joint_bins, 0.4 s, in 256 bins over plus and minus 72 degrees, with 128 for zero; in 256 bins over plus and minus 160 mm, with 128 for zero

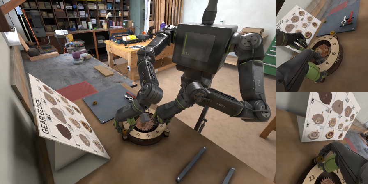R joints 76 -6 -86 40 42 -91 103, 633 -40 910, -1 0 -100, 59 -81 -1, 17, tips 14 31 124, 23 62 125, 6 63 125, -10 43 56, -22 42 51. L joints 36 27 -45 107 46 -73 0, 467 48 895, 2 -2 -100, -63 78 -2, 26, tips 15 -27 124, 24 -67 125, 6 -68 125, -10 -43 56, -22 -42 51. Torso joints 461. Base. Camera 886 252 1362, -63 -55 -54, -67 74 2

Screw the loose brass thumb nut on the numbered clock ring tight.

128 129 128 130 127 128 128 75 127 114 131 129 137 129 129 137 130 128 128 128 128 128 128 128 128 128 128 128 128 128 29 128 128 128 128 128 128 128 128 128 128 128 128 128 128 128 128 128 128 128
